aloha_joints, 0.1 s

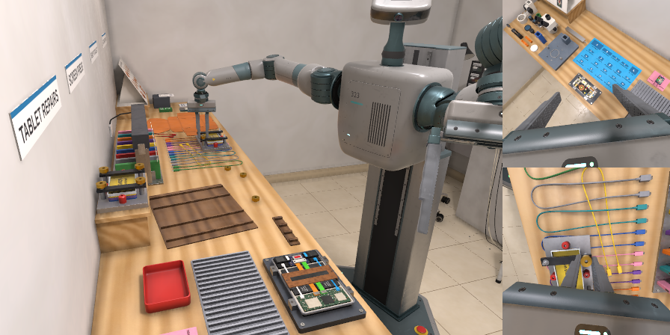R joints 83 107 -93 82 -86 80 96, 267 -828 817, 0 0 -100, 86 -51 0, 26. L joints -13 123 19 108 -84 69 -117, 576 538 1104, 41 25 -88, 52 -85 0, 128. Torso joints 608. Base. Camera 1042 697 1361, -53 -76 -39, -82 57 1
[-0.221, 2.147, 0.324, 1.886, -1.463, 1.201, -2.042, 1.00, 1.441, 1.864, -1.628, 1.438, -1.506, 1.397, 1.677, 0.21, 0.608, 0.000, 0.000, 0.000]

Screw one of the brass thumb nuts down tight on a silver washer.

[-0.221, 2.147, 0.323, 1.887, -1.463, 1.201, -2.042, 1.00, 1.444, 1.863, -1.629, 1.437, -1.508, 1.401, 1.538, 0.15, 0.608, 0.000, 0.000, 0.000]
